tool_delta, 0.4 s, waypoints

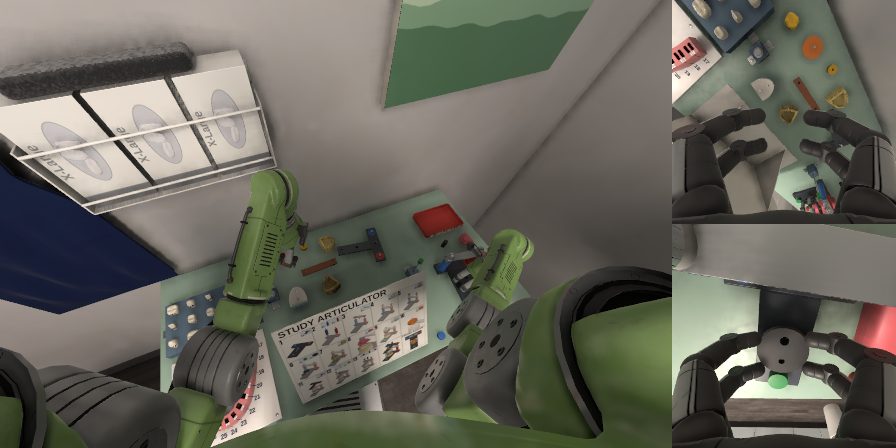R 469 832 320, -2 100 -1, 92 2 38, 43, tips 18 -30 136, 18 29 132, -18 28 132, -18 -30 132. L -121 612 326, 0 100 0, 26 0 96, 37, tips 18 26 130, 18 -26 131, -18 -26 130, -18 26 130. Base. Head -7 56. Camera 1676, 0 83 56, 100 0 0

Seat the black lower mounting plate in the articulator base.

R500501509502500501485t500509497i500485494m500487495r500517492 L500500500500500500499t500499499i500501499m500501500r500500500 B500500500
